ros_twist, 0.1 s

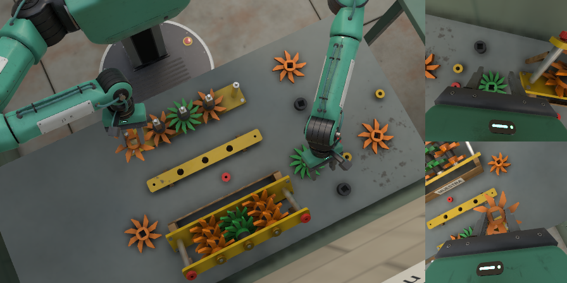R 445 -167 217, 49 -14 -86, -28 -96 0, 40. L 757 311 116, 50 3 -87, 4 -100 -1, 57. Base. Camera 712 -60 1367, -14 8 -99, 43 90 1

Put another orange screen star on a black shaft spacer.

right_twist: {linear: {x: -0.099, y: 0.176, z: -0.013}, angular: {x: 0.01, y: 0.03, z: 0.28}}
right_gripper: {position: 0.030}
left_twist: {linear: {x: 0.172, y: 0.141, z: -0.079}, angular: {x: 0.07, y: 0.01, z: 0.09}}
left_gripper: {position: 0.057}
cmd_vel: {linear: {x: 0.000, y: 0.000}, angular: {z: 0.00}}
